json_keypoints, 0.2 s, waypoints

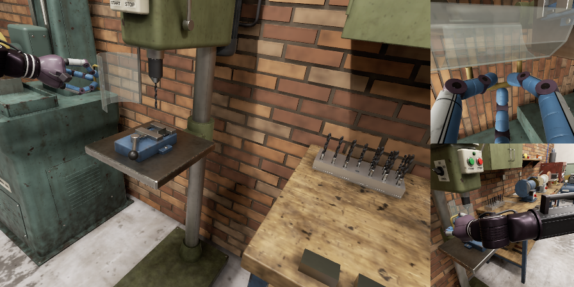R 1029 -170 231, 58 -76 -29, 25 51 -83, 16, tips 0 -16 147, 14 8 147, -14 8 147. Camera 195 -340 436, 86 -25 -45, -23 -97 10
{"arm": {"points": [959.4, -78.3, 265.9, 1024.5, -178.7, 245.7, 1033.4, -160.4, 215.9], "thumb": [0.0, -16.4, 146.7], "index": [13.6, 8.3, 146.8], "middle": [-13.5, 7.9, 147.0]}}

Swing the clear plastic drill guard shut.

{"arm": {"points": [959.3, -78.2, 265.9, 1025.6, -176.2, 241.6, 1032.1, -162.8, 219.9], "thumb": [0.0, -11.3, 146.7], "index": [8.6, 5.3, 146.8], "middle": [-9.8, 5.7, 147.0]}}
